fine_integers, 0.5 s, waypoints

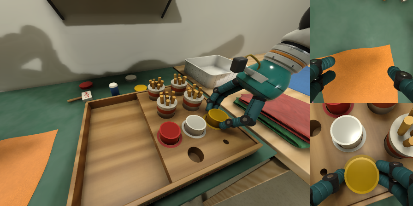R 318 -258 59, 12 43 -90, 96 -28 -1, 41, tips 0 -30 145, 12 28 147, -12 29 147. L 458 271 152, 17 -4 -99, -26 -97 0, 77, tips 0 48 145, 12 -46 146, -12 -46 146. Base. Head -20 40. Camera 188 -29 271, 72 -26 -64, -34 -94 0
31829,-25793,5854,-22539,-16875,-5215,4126,0,-2976,14537,1152,2830,14666,-1152,2888,14678,45842,27087,15217,30836,-4022,2659,7666,0,4759,14543,1151,-4610,14646,-1152,-4623,14645,0,0,0,-3498,7002

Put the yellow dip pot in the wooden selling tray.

31825,-25794,5755,-22535,-16867,-5196,6183,0,-4025,14544,1152,3878,14680,-1152,4106,14640,45860,27045,15194,30836,-4023,2657,7709,0,4784,14542,1152,-4605,14645,-1152,-4592,14644,17,-2,0,-3494,7002
